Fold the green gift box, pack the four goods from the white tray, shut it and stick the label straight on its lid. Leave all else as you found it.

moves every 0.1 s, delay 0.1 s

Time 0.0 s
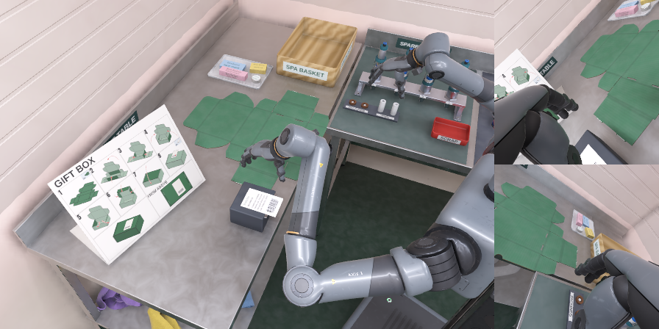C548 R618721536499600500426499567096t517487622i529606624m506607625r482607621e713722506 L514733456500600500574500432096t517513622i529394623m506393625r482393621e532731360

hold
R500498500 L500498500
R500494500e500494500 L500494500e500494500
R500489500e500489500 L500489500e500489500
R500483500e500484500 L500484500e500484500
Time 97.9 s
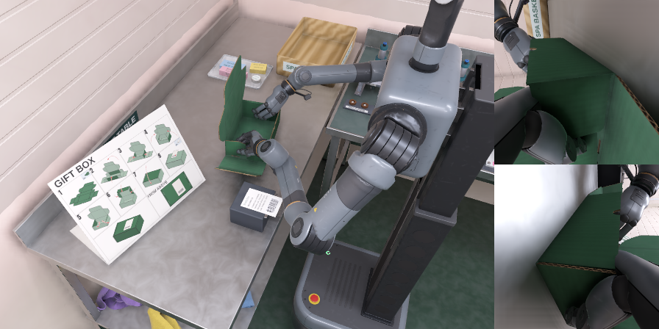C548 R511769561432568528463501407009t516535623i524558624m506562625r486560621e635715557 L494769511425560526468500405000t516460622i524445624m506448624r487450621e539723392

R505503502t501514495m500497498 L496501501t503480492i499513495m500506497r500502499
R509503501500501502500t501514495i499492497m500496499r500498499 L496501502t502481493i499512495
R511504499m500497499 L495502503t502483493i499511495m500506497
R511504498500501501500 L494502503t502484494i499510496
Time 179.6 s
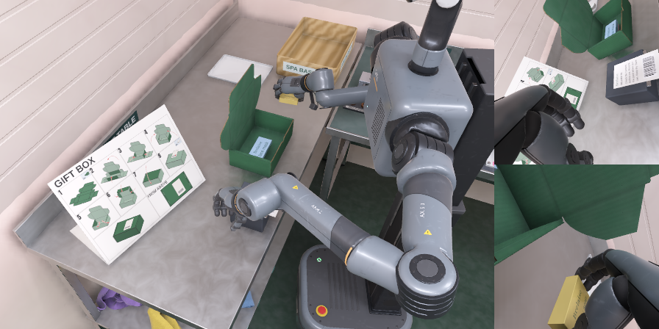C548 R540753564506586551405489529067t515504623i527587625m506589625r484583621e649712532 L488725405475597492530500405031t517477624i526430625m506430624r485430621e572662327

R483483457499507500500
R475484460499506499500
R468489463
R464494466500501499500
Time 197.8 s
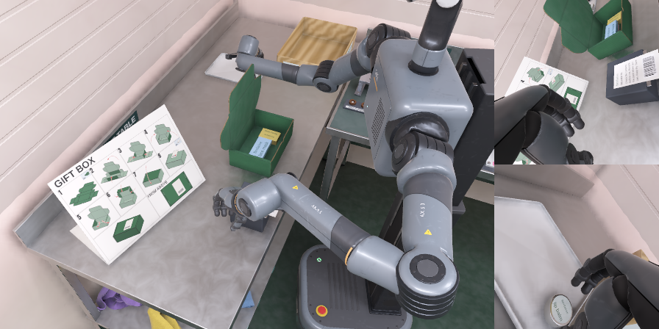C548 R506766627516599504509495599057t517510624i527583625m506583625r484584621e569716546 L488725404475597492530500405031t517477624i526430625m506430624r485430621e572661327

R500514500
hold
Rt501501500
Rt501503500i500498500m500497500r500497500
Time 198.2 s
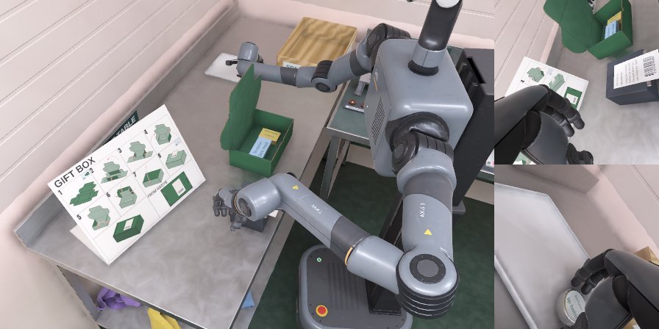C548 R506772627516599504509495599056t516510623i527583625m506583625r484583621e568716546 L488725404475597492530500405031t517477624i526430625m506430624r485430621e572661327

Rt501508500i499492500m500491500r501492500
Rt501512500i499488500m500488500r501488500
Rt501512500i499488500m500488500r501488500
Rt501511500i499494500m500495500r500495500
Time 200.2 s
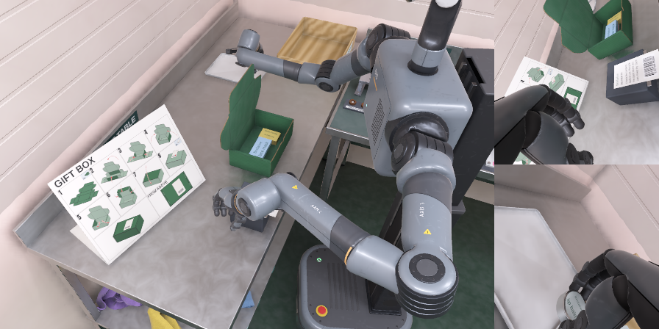C548 R507757625516599505506494600037t516518624i526572625m506571625r486565621e573718547 L488725405475597492530500405031t517477624i526430625m506430624r485430621e572661327

R531473472500483500500t501512498
R533471470500482500500t501514498i499492499m500496499
R532471469499481500500
R528475468499481500500i499491498
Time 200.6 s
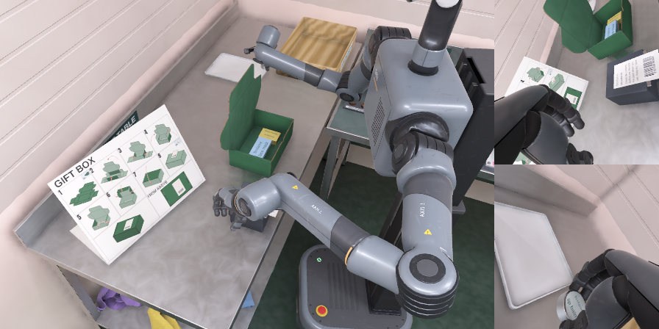C548 R520746614514599509482494598037t516518624i526572625m506571625r486565621e593726543 L488725404475597492530500405031t517477624i526430625m506430624r485430621e572661327

R524479465499482499500m500495499
R519486460499483499500e536502487
R513494456499484500500e534502485
R507501453499485500500e529502482
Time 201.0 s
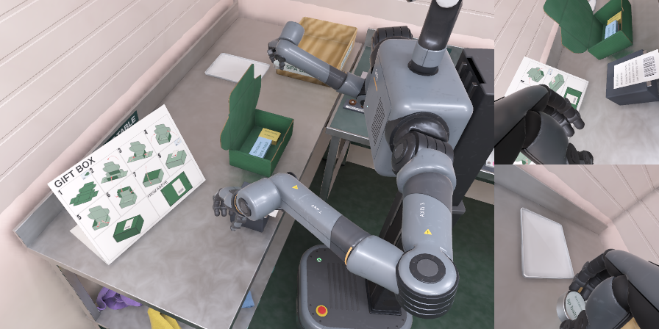C548 R530737599512599512456494590037t515518624i526571625m506571625r486565621e610728537 L488725405475597492530500405031t517477624i526430625m506430624r485430621e572661327

R503508450499486499500e526501480
R500511448499486499500
R499512447499486500500
R499512447499486500500
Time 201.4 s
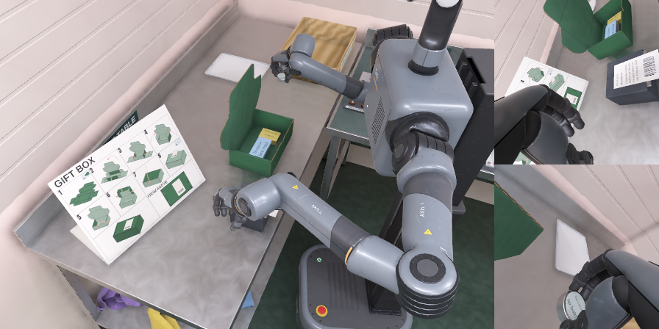C548 R532739578509599514438494578037t515518624i526571625m506571625r486565621e622728529 L488725404475597492530500405031t517477624i526430625m506430624r485430621e572661327

R499511447499486500500
R494509449499486500500e516496492
R489508450499485500500e507498498
R482505453500485500500
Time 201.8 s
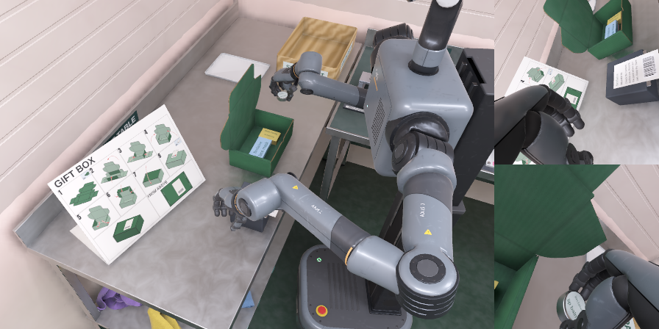C548 R531743555506599516423494563037t515518624i526571625m506571625r486565621e631727523 L488725404475597492530500405031t517477624i526430625m506430624r485430621e572661327

R476502455500485500500
R476500461499486500500t503514498
R480500470499489500500
R489500483499494500500t503512498i500493499m500496499
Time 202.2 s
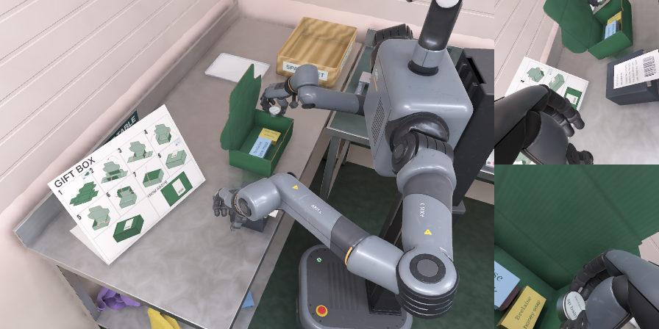C548 R522745536503599517411494545037t516518624i526571625m506571625r486565621e627729523 L488725404475597492530500405031t517477624i526430625m506430624r485430621e572661327

Rt502510498i500494499m500497499
hold
hold
R500512501t501510499
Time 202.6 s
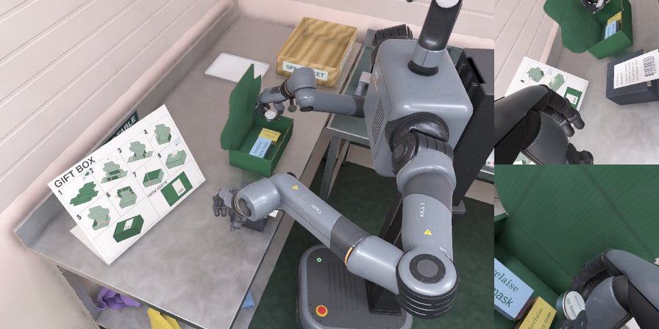C548 R519745531502599516409495540037t517518623i526572625m506571625r486565621e624729523 L488725404475597492530500405031t517477624i526430625m506430624r485430621e572661327

R500525500
R501533500
R502533500
R502528500
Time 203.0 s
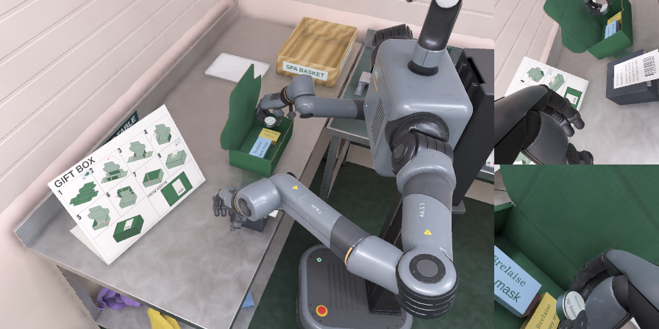C548 R519754531502599516409495541037t517518624i526572625m506571625r486565621e627729522 L488725404475597492530500405031t517477624i526430625m506430624r485430621e572661327

R501521500e505497502
R500516500
R500514500t500508499i500495499m500498499
R500509500t500503500i500498500m500499500
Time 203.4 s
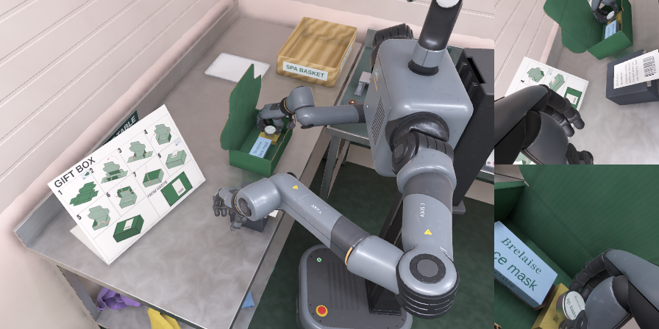C548 R519764531502599516409495541037t517518624i526572625m506571625r486565621e630727522 L488725404475597492530500405031t517477624i526430625m506430624r485430621e572661327

Rt500499500i500501500m500501500r500501500
Rm500501500r500502500
Rt501498500i500502500m500502500r500503500
Rt500498500i500503500m500503500r500503500
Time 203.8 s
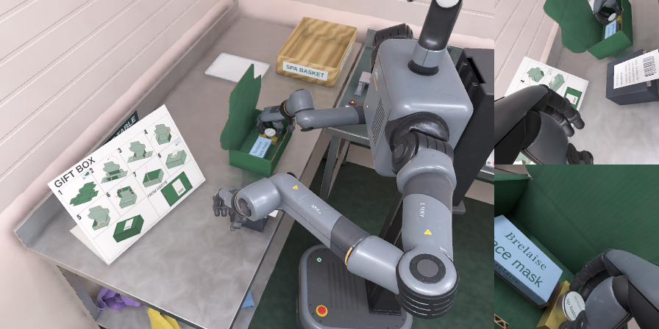C548 R519766531502599516409495541040t516516624i526573625m506572625r486566621e630727522 L488725404475597492530500405031t517477624i526430625m506430624r485430621e572661327

Rt500495500i501507500m500507500r499507500
Rt500495500i501508500m500508500r499512500
Rt500497500r499512500
Ri500502500r499509500
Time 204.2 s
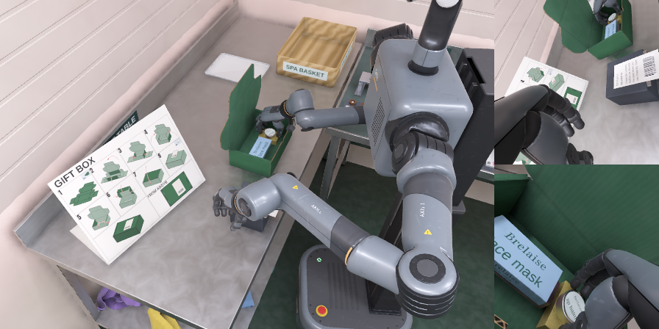C548 R519766531502599516409495541052t517512624i527581625m506580625r485576621e630727522 L488725404475597492530500405031t517477624i526430625m506430624r485430621e572661327

hold
Rt500501500
hold
hold
R500489500
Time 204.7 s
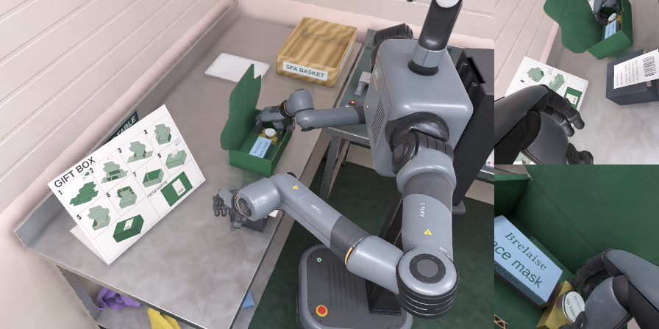C548 R519766531502599516409495541053t517512624i527581625m506581625r484582621e630727522 L488725404475597492530500405031t517477624i526430625m506430624r485430621e572661327

R500478500
R500468500
R501461501
R504460504
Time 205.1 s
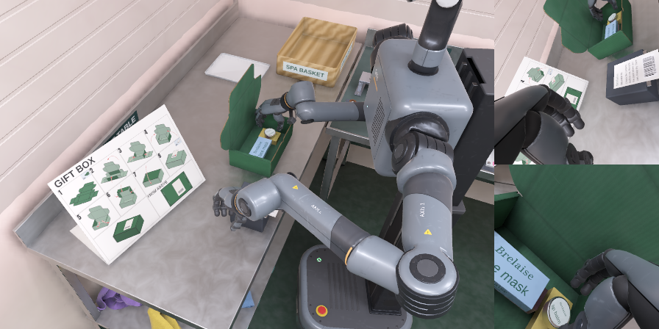C548 R519755531501599516409495541053t517512624i527581625m506581625r484582621e629728523 L488725404475597492530500405031t517477624i526430625m506430624r485430621e572661327

R508463507
R511470509
R511478508
R507489505
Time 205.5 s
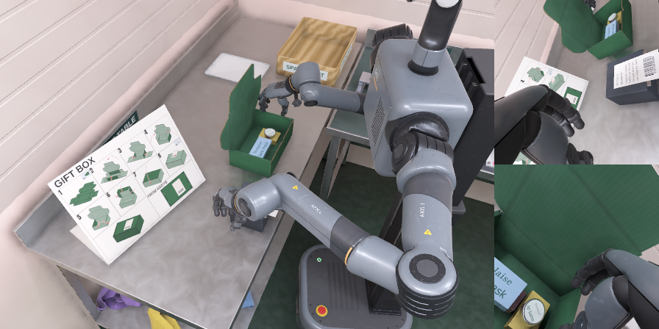C548 R523741534501599516409495540053t517512624i527581625m506581625r484582621e627728524 L488725404475597492530500405031t517477624i526430625m506430624r485430621e572661327

R503497502
hold
hold
R499500500 B499500498
B492500490
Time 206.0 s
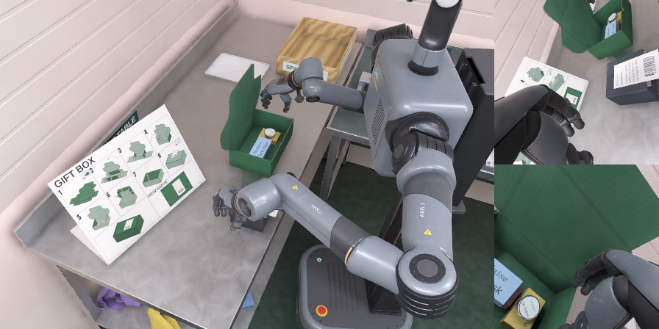C548 R524739535502599516409495541053t517512624i527581625m506581625r484582621e628728524 L488725404475597492530500405031t517477624i526430625m506430624r485430621e572661327

B479500474
R503499500 B465501455
R506498501 L506497501 B454503440
R507498501 L506497502 B448503434
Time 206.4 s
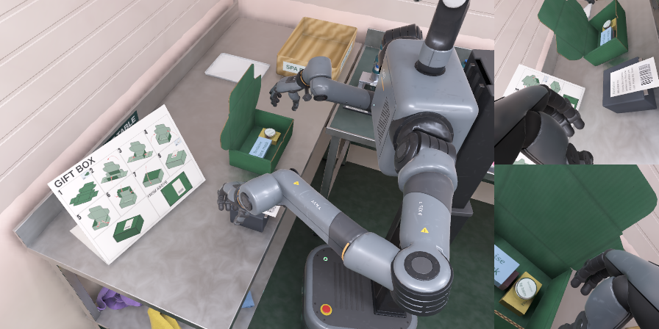C548 R537739540504599516412496547053t517512624i527581625m506581625r484582621e640728522 L492726412475597494524500403031t517477624i526430625m506430624r485430621e572661329

B447503436
L499500499 B452503442
B461502452
B474501469
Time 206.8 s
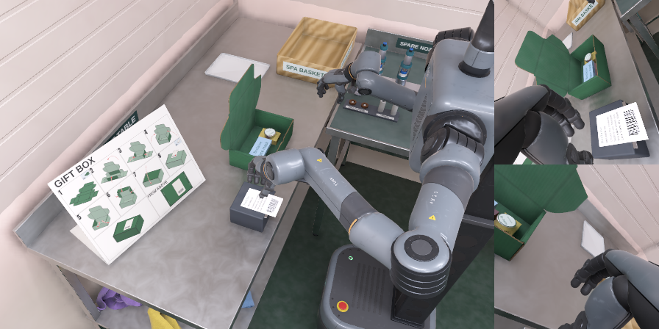C548 R580739550505599515422495563053t517512624i527581625m506581625r484582621e676728512 L511724433474596499505500400031t517477624i526430625m506430624r485430621e571662336

R496501501 L497502500 B488501488
R495501501 L497502499
hold
hold
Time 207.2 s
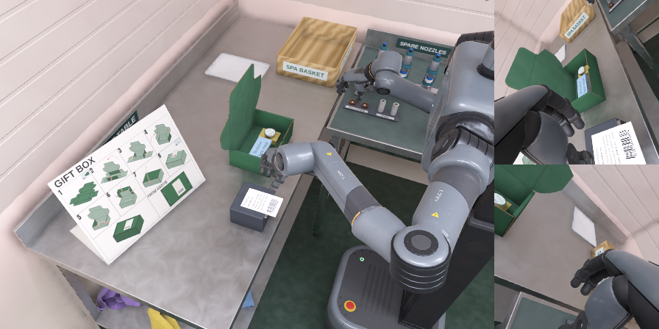C548 R592739551506599515426494567053t517512624i527581625m506581625r484582621e686728507 L517724438474596500499500400031t517477624i526430625m506430624r485430621e571661338

R501500499
L502498500
hold
hold
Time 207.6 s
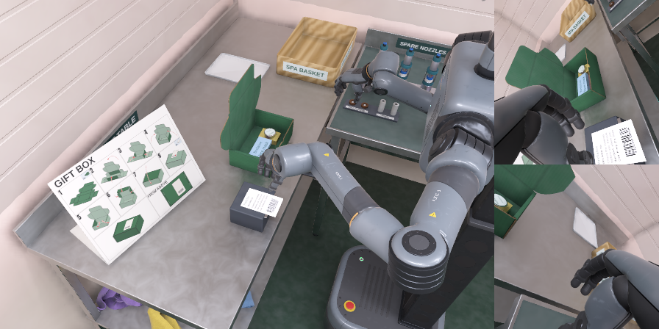C548 R591739550507599515426495567053t517512624i527581625m506581625r484582621e686728508 L516725437474597500499500400031t517477624i526430625m506430624r485430621e571661338

hold
R500502500 L500502500 B500500500
R501508500e500508500 L501508500e500508500
R501516500e499517500 L501516500e500517500
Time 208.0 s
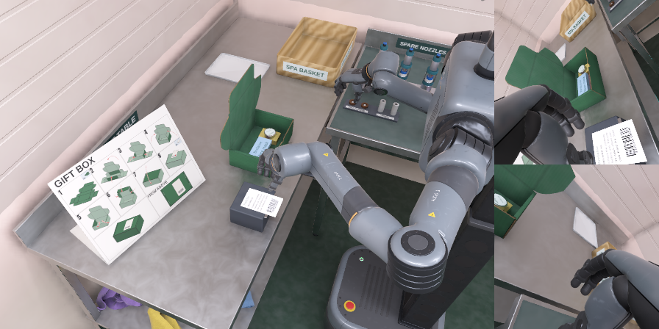C548 R591739550507599515426495567053t517512624i527581625m506581625r484582621e686728508 L516725437474597500499500400031t517477624i526430625m506430624r485430621e571661338

R500520500e499522500 L500520500e500521500
R499519500e499521501 L499519500e500519500
R499514500e499515501 L499514500e500514500
Re499507501
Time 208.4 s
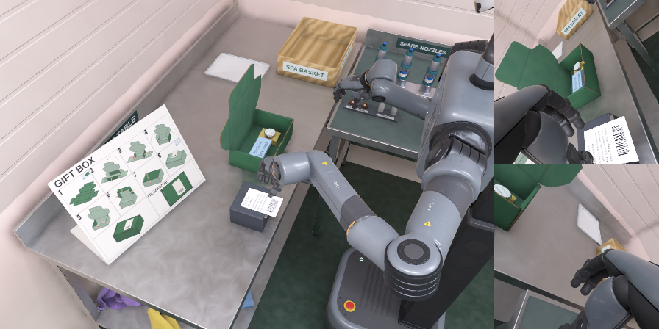C548 R591747550507599515426495567053t517512624i527581625m506581625r484582621e686736508 L516733437474597500499500400031t517477624i526430625m506430624r485430621e571669338

hold
hold
hold
hold
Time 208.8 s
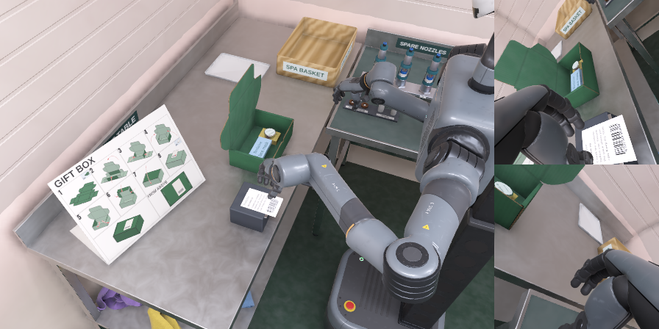C548 R591748550507599515426495567053t517512624i527581625m506581625r484582621e686738508 L516734437474597500499500400031t517477624i526430625m506430624r485430621e571671338

R489502507496498502500t500504500i500496500m500496500r500496500 L498498504502496497500t500498500i500502500r500501500
R477505515492496504500t500509500i499491500m500490500r501491500 L496495508504492494500t500499500i500501500m500501500
R466507521489495506500t500512500i499488500m500488500r501488500 L493493512506489492500
R459507524487495507500t500503499i500498499m500499499r501493500 L492492514507487490500
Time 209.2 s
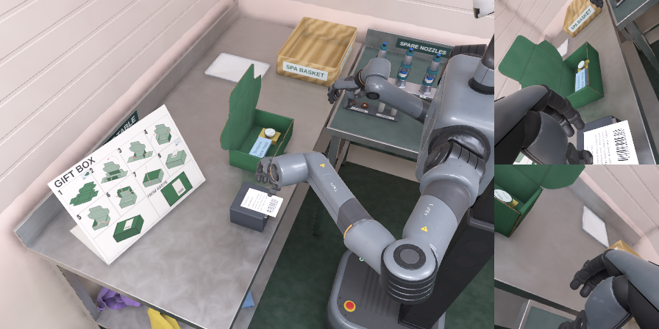C548 R585750554503600507423497564042t517517624i526576625m506575625r485576621e681739510 L515733439480598502507504400029t517476624i526431625m506430624r485431621e570673338

R457503525487494508500t501508499i500496499m500498499r500495500 L492491513507486490500
R457499523488494508500t500502500i500498500m500498500 L492491513507486490500
R458493520489495507500t500502500i500496500m500497500 L493491513507486490500
R457487519490496506500t500505499i500494499m500497500 L492492513507486490500
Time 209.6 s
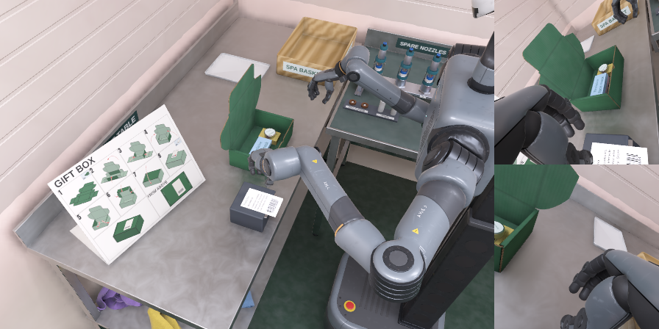C548 R566751564492599488418501557030t517524623i526570625m506571624r485569621e664742519 L512729446494599510529511405029t517476624i526431625m506431624r485431621e567677341

R457483518491496506500t500501500i500499500m500499500 L488491514507486490500
R457480517492496506500t500505500i500498500m500499500 L485491515507486489500
R457479516492496505500t500498501i500502501 L480489517507486490500
R457479515492496505500i500501500 L474488518507486490500
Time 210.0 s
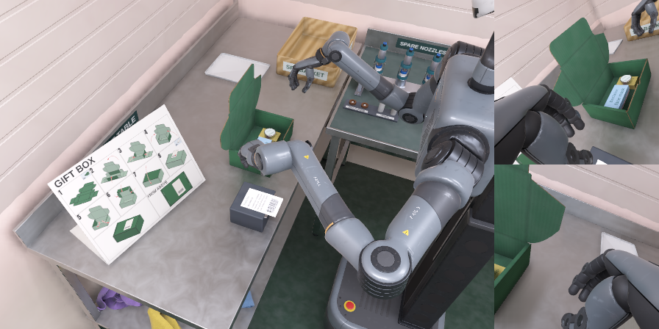C548 R546743571486595473414502552025t517527623i525568625m506569624r485569621e646738530 L507725452507598520550514415029t517476624i526431625m506431624r485431621e564683344

R457479516492497505500 L468487520507486490500
R457480516491497506500 L464486521507486490500
R459479514491496506500 L462485522507486490500
R462478509492496505500 L462485522507486490500
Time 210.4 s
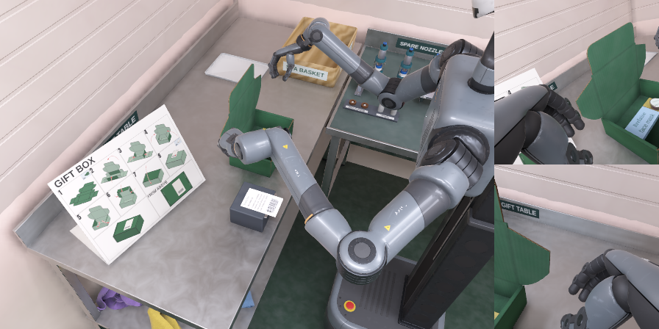C548 R528734577481589459411502546028t517525624i525569624m506569624r485569621e628729538 L493719462517593532569512429029t517476624i526431625m506431624r485431621e556689354

R469474498492497505500 L463485522507485491500
R476472486492497506500 L464487522507485491500
R484474480493497505500 L473494524507486491500
R490478480494497504500 L483501526507486491500
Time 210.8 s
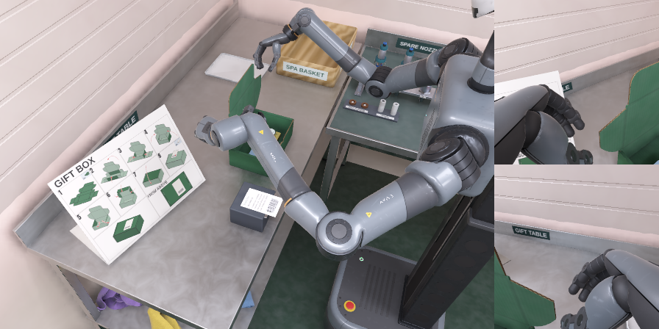C548 R515723574477582447409500541028t517525624i526569624m506569624r485569621e615719542 L477713472523586546584507446029t517476624i526431625m506431624r485431621e547691368

R495487488496498502500 L496510526506487492500
R499496496 L505516523505490494500e500511510
L507512514503494497500
L503504504501498499500
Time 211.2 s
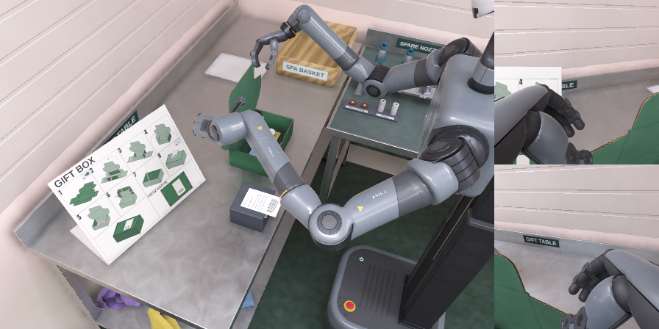C548 R513718569477579443408500538028t517525624i526569624m506569624r485569621e613718541 L476718483524579556592500461029t517476624i526431625m506431624r485431621e545695377

hold
hold
R498508493500501500500t500503500i500498500m500498500r500497500 L503509507t499497500i500504500m500502500r500503500
R495517486t500506500i500496500m500495500r500495500 L506518514t499495500i499506500m500505500r500505500
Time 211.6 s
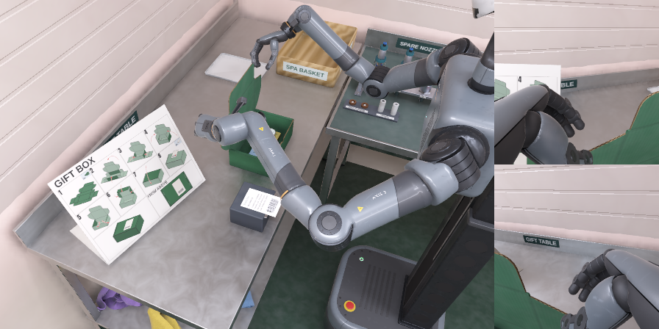C548 R513718569476579443408500539028t517525624i526569624m506569624r485569621e613718541 L477718484524579557592500461029t517476624i526431625m506431624r485431621e545696377

R494522483500501500500i500496500 L507523517500501500500t500495500
R494520485i500496500m500495500r500496500 L505520516t500495500i500504500m500505500r500504500
R496512490t500503499i500498500m500499500 L504513510t500497499i500503499m500501500
Rt500501500m500498500 Lt501493498i500505498m500501499
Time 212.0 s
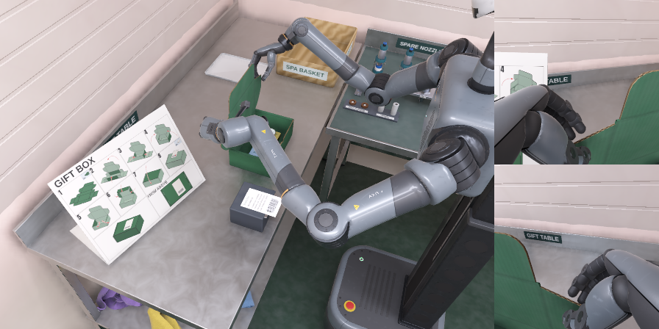C548 R510727563476579443408500540017t517530624i525564625m506564624r486564621e614723536 L479727491525579556592500460017t517470624i525437625m506436624r486436621e545700381

Rt500503499i500499500 Lt500499500i500500499m500501500
Rt500506498i500497499m500498499r500496500 Lt500500501i500501501m500502501r500503500
Rt500503500i500496500m500496500r500495500 L500500500t500499501i500501501m500504501r500505500
Rt500502501i500496500m500496500r500495500 Lt500497500m500505500
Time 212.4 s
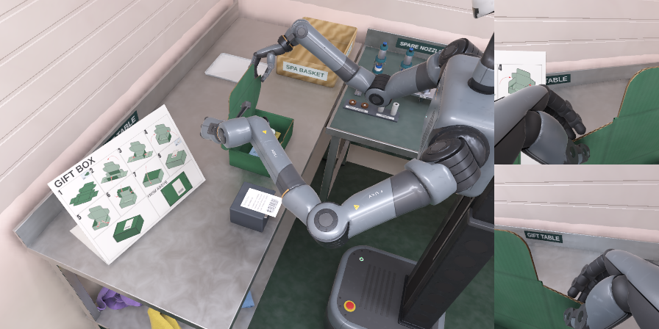C548 R510727562476579443408500540011t517535622i525562624m506562624r486561621e614723536 L480727491524579556592500461013t517468624i525439625m506437625r486438621e546701382

Rm500496501r500495500 Lt500495500i500505500m500506500r500505500
Rt500503500i500496500m500495500r500495500 Lt500496500i500505500m500506500r500505500
Rt500504500i500496500m500495500r500495500 Lt500496500i500505500m500505500r500505500
Rt500505500i500496500m500495500r500496500 Lt500495500i499505500m500505500r500505500
